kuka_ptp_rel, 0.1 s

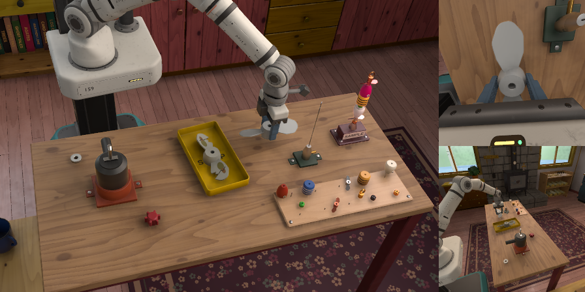R joints -40 49 75 -1 56 -46, 558 411 54, 1 1 -100, 100 -5 1, 51. Torso joints 416. Camera 1519 -212 1176, -61 30 -73, 36 93 7

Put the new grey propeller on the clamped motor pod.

PTP_REL {A1 1.42, A2 -2.24, A3 2.02, A4 -0.04, A5 0.24, A6 -1.40}
GRIP(41.6)
